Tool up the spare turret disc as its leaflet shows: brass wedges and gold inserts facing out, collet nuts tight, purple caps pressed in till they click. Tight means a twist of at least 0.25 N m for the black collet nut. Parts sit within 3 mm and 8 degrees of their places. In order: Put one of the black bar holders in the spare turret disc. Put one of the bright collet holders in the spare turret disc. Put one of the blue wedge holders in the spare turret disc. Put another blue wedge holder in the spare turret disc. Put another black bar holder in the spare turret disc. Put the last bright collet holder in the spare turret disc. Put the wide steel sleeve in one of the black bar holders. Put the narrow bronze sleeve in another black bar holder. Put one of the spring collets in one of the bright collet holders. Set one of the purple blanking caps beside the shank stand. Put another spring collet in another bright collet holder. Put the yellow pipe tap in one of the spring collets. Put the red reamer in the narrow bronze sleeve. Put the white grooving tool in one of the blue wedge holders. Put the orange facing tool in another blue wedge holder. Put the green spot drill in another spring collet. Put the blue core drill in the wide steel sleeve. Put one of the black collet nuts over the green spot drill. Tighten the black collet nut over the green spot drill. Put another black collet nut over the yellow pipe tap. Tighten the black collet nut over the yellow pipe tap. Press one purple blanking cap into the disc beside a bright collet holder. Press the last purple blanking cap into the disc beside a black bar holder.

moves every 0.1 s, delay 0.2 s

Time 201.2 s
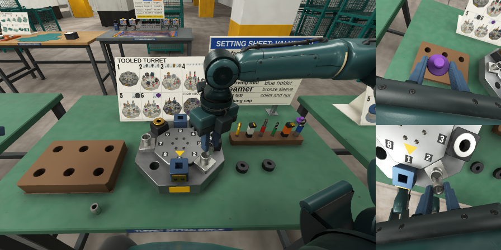C540 R515583331500600500585500553023e590522325 L386557318493564576600500509042e368533205 E478540

L490498498
hold
hold
hold
hold
L500500500
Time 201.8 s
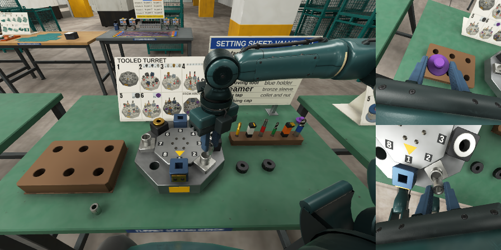C540 R515583331500600500585500553023e589522325 L381556316493564576600500509042e369534202 E478540

L500500501
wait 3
R498503502500500499500
R495506503
R495509503
R497511502
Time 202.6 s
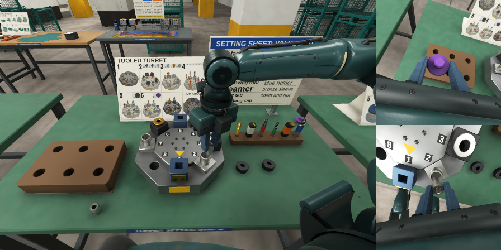C540 R514583332501600499585500553023e588522326 L381556316493564576600500509042e369533203 E478540

R499514501
R500516500
R500514499
R500510499e498501501
R500506499
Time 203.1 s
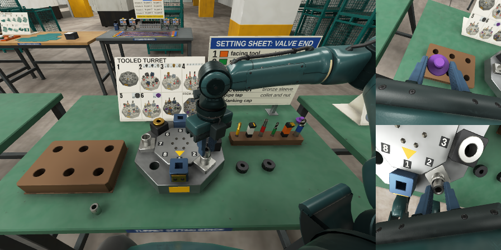C540 R513590332501600500585500553023e587525327 L381556316493564576600500509042e369533203 E478540

hold
hold
R500500500500500500514 L503505503500501500500
R500500500500500500513 L508511506
L515521512500502500500e499494512
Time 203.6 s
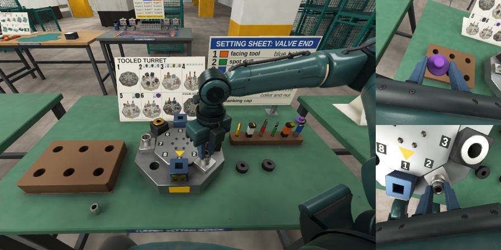C540 R513592332501600500585499553023e586525328 L381556317493564576600500509042e369533203 E478540

R500498500 L522530518500503500500e498494520
R500490500 L527537523500504500500
R503482501 L531543524500504500500
R514477504 L532543525501504500500
R528477508 L533544525500504500500
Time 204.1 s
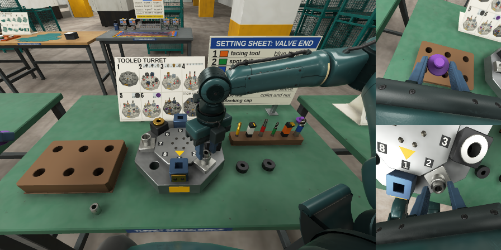C540 R513589332501600500585499553036e587524327 L391570325497565576600500504042e368532215 E478540

R543481512 L533544526500505500500
R552486514e542509469 L532543526500505500500e507514542
R556488515e541511465 L529539523500504500500e507516540
R556488515 L526534520501503500500
R551490514 L518525515501502500500
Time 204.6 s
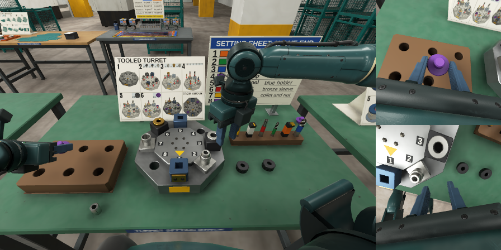C540 R532580337500600500585500553036e606527313 L408594339503565576600500496042e370538237 E478540

R544491512 L511515509
R532493509 L505506504500501500500
R520496505
R510499503
hold
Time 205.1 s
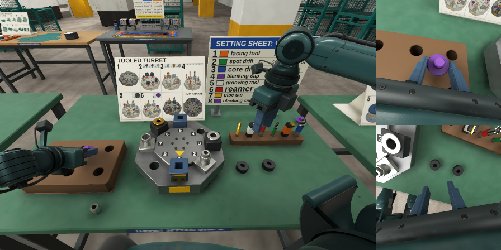C540 R555575343500600499585500553036e616533302 L415603344505564576600500493042e372543244 E478540

R500500500
hold
L499501500
L499505500
L500510500
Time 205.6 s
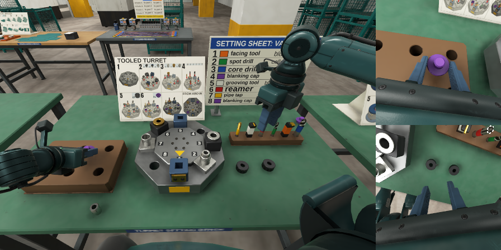C540 R556575344500600500585500553036e616533301 L415603344506564576600500492042e372543244 E478540

L500514500e501505502
L500514500
L500511500
L500507500
L500504499
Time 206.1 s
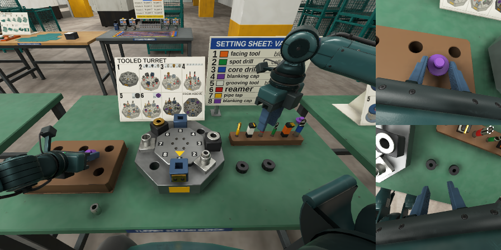C540 R556575344500600500585500553036e616533301 L415609344505565576600501492042e373546245 E478540

hold
hold
L499502499499500499515
L499501499499500499510
hold
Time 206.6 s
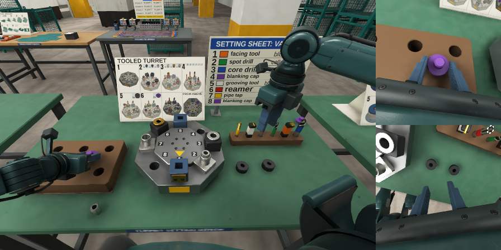C540 R556575344500600500585500553036e616533301 L415610344506564576600500492047e373547245 E478540

L500498500
L500496496
L500492492
L499487485
L499483479499500501500
